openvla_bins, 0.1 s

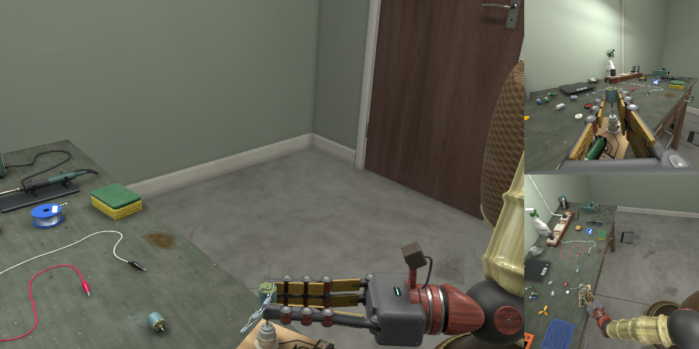R 22 168 682, -100 -3 5, 6 -43 90, 22. Camera 1306, 1 -90 -43

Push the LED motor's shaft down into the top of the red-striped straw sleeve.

128 129 128 128 128 128 27
